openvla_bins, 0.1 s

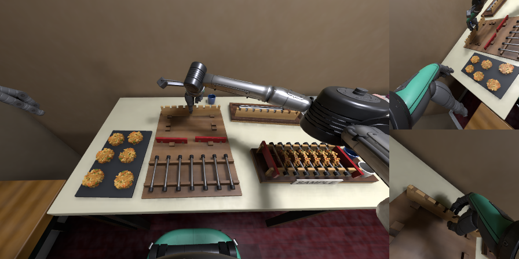R -17 -97 586, 0 67 74, -3 -74 67, 24, tips 15 28 124, 24 66 126, 7 66 125, -10 40 66, -22 39 59. L -404 -6 277, 0 67 74, -41 68 -61, 96, tips 15 12 123, 21 -106 124, 4 -106 125, -13 -107 122, -28 -104 102. Base. Camera 423, 0 -67 -74

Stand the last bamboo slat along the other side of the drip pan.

128 128 128 128 128 128 46 128 132 128 128 123 128 128 124 128 128 128 128 128 128 128 128 128 128 128 128 128 255 128 128 128 128 128 128 128 128 128 128 128 128 128 128 128 128 128 128
